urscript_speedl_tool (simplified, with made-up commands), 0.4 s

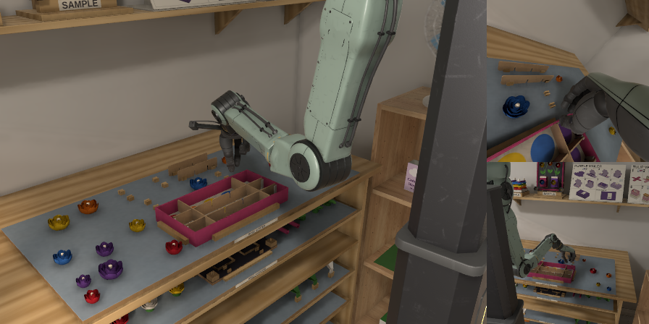R -35 565 1248, 2 100 9, 14 -9 99, 14, tips 19 40 148, 30 73 150, 8 73 150, -13 48 79. Base. Camera 1506, 0 41 91, 100 0 0

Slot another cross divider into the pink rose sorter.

speedl(in_tool([0.077, 0.079, 0.009, 0.02, 0.07, -0.68]), a=5)
rq_move(224)
set_thumb([0.000, 0.000, 0.000])
set_index([0.000, 0.000, 0.000])
set_middle([0.000, 0.000, 0.000])
set_ring([0.000, 0.000, 0.000])
set_base([0.000, 0.000, 0.000])
